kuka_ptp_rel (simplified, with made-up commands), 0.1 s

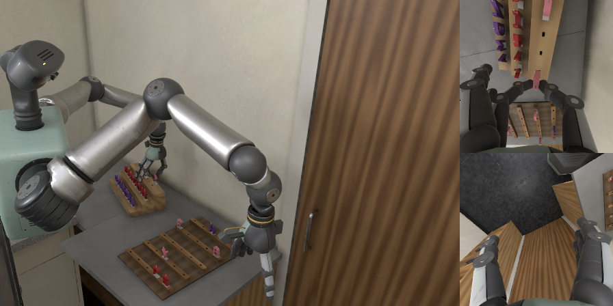R joints 128 -11 112 97 71 35 95, 501 -451 1296, 0 0 -100, 0 100 0, 126, tips 0 -75 145, 23 74 147, 0 74 147, -23 74 147. L joints 93 62 -117 76 -70 9 -66, 505 516 1027, -7 -1 -100, 98 16 -7, 5, tips 0 12 144, 23 -78 145, 0 -11 146, -23 -78 145. Torso joints 934. Base. Camera 101 -1130 2006, 38 81 -45, 92 -40 5

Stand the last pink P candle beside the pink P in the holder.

L: PTP_REL {A1 -0.09, A2 0.23, A3 -0.39, A4 -2.98, A5 -0.06, A6 1.07, A7 -3.02}
L: GRIP(0.0)
